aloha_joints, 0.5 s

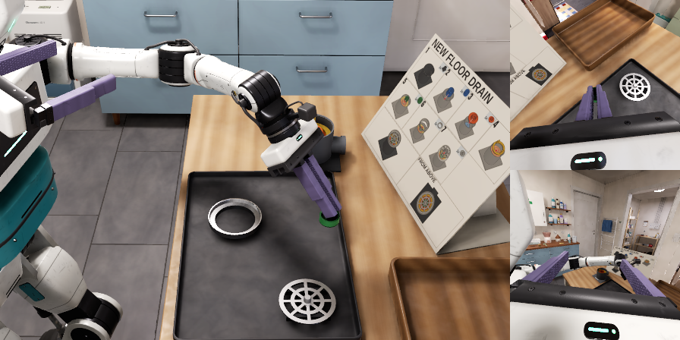R joints 78 46 -15 139 -88 64 40, 317 -38 443, 44 90 -7, 89 -44 -7, 128. L joints 86 19 -69 66 -118 71 26, 720 78 129, 59 -21 -78, -34 -94 0, 8. Torso joints 299. Camera 770 -817 939, -17 76 -63, 98 22 1
[1.504, 0.330, -1.211, 1.156, -2.061, 1.236, 0.450, 0.07, 1.370, 0.808, -0.266, 2.420, -1.540, 1.123, 0.692, 1.00, 0.299]

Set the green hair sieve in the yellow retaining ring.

[1.490, 0.601, -1.193, 1.419, -2.109, 1.359, 0.671, 0.00, 1.371, 0.808, -0.267, 2.420, -1.541, 1.124, 0.693, 1.00, 0.299]
